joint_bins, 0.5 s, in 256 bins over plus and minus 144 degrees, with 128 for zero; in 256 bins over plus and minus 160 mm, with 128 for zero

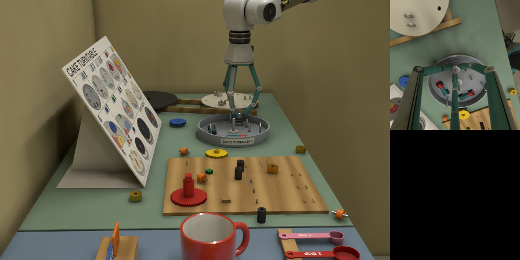R joints 109 105 -125 123 76 -78 -79, 317 -554 45, 0 1 -100, -18 98 1, 19, tips 0 -15 199, 15 8 199, -14 8 199. Torso joints 411. Base. Camera 910 557 459, -36 -87 -35, -92 38 -1

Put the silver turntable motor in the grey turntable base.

128 128 128 128 128 129 128 7 128 128 128 128 129 128 128 128 128 128 128 128 128
